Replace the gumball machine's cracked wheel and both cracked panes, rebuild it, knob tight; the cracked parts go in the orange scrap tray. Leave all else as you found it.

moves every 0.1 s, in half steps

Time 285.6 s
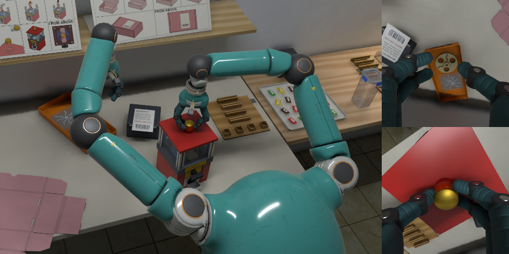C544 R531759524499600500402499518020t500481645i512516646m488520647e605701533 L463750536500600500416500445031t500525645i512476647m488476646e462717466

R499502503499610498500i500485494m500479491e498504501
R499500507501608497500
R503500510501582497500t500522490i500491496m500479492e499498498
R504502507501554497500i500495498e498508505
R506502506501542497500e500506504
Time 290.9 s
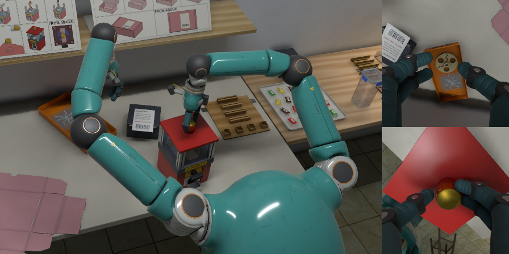C544 R531759524500600500528501596029t500477645i512520646m488527647e604704534 L463750536500600500416500445031t500525645i512476647m488476646e462717466

Rm500497500
Ri500501500m500497500
hold
Rt500504500i500496500m500496500
R504500500t500505500i500495500m500494500
R507500501i500495500
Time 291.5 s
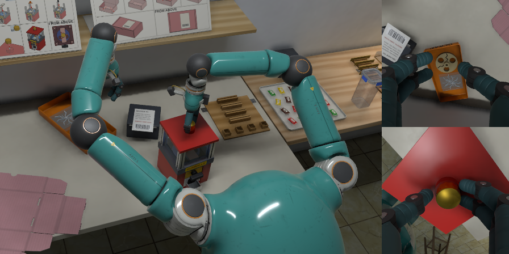C544 R531759524500600500521500598032t500476645i512525647m488524647e605704535 L463750536500600500416500445031t500525645i512476647m488476646e462717466

Rt500505500i500495500m500500499
R503500501t500505500i500495500m500502500
Rt500505500i500501500
Rt500509497i500492498m500491498
Rt500519491i500484494m500482494
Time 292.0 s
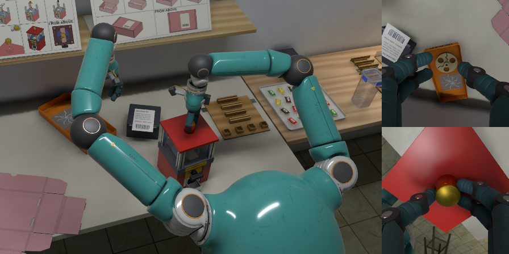C544 R532759524500600500521501598024t500481646i512522647m488522647e605704535 L463750536500600500416500445031t500525645i512476647m488476646e462717466

Rt500527485i500475490m500475490
Rt500529483i500474489m500477490
Rt500527486i500477491m500478492
R500498500t500530483i500475489m500476490
hold
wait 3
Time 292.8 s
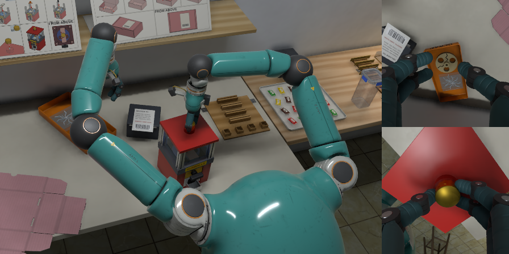C544 R532759524500600500521500598019t500483645i512519646m488519646e605704535 L463750536500600500416500445031t500525645i512476647m488476646e462717466

R500498500498510501500
R500500500498522501500
R500500500498528501500
R501500502497530499500
R503500501497530499500
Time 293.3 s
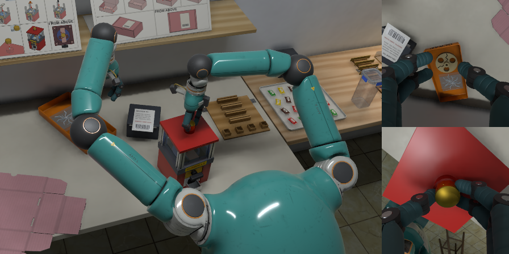C544 R532759524500600500538500593019t500483645i512519646m488519646e605703534 L463750536500600500416500445031t500525645i512476647m488476646e462717466

R500500500498528501500
R500500500498522501500
R500502500498516501500
R500500500500496500500
hold
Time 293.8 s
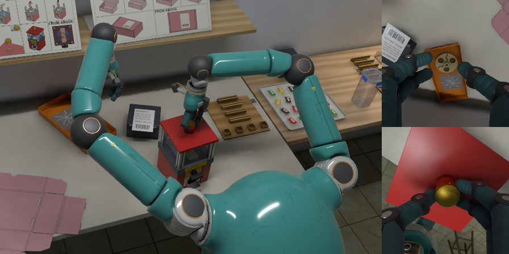C544 R532759524500600501546499589019t500483645i512520646m488519646e606702534 L463750536500600500416500445031t500525645i512476647m488476646e462717466

hold
hold
hold
hold
Rt500527486i500477491m500478491
R500502500t500513495i500489497m500490497
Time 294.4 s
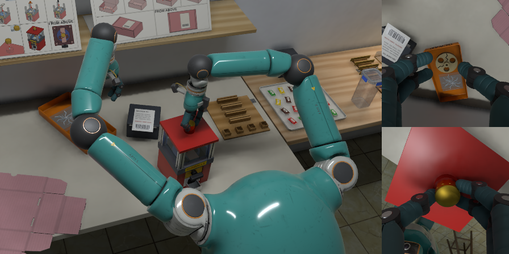C544 R532759524500600501546499589019t500483645i512520646m488519646e605703534 L463750536500600500416500445031t500525645i512476647m488476646e462717466

Rt500499500i500500501m500501500
Rt500498500i500502500m500502500
Rt500497500i500503500m500503500
Rt500497500i500503499m500504500
Rt500491500i500507500m500507500
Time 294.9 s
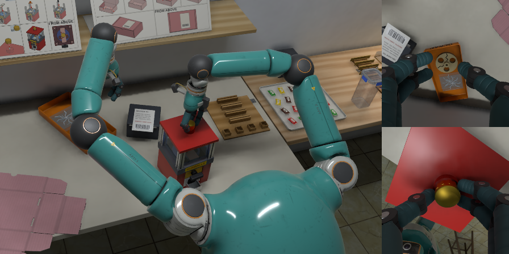C544 R532759524500600500547500588027t500479645i512524646m488522646e606703534 L463750536500600500416500445031t500525645i512476647m488476646e462717466

Ri500506500
Ri500503500m500505500
R500492500
R500482500
R500470500
